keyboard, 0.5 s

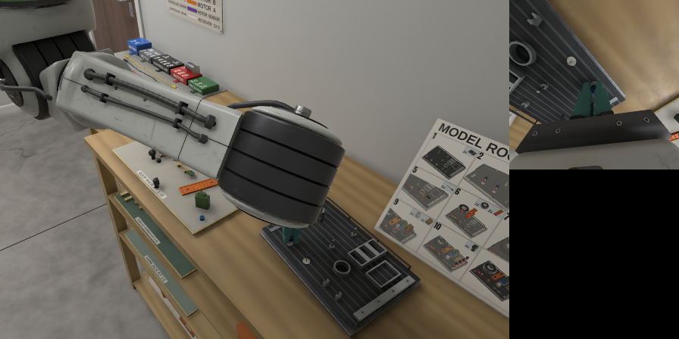R 100 599 549, 0 100 -1, -100 0 -6, 10. Base. Camera 649, 2 60 80, 100 -3 0

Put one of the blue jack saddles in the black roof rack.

> f10 x10
